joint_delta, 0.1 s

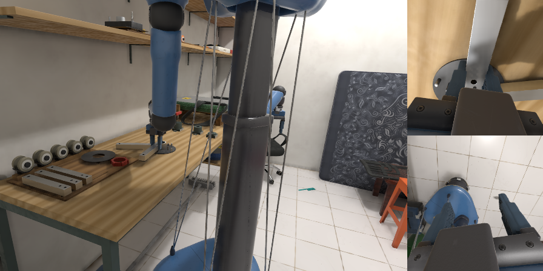R joints 69 -2 115 0 -113 -34, 199 -523 127, 0 0 -100, -57 -82 0, 76. L joints -17 4 92 0 -97 152, 445 106 41, -1 0 -100, 71 71 0, 30. Torso joints 720. Base. Camera -716 576 483, 80 -53 -29, -54 -84 5

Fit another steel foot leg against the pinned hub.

R501500500500500500500 L497500491496507503470 B500500500
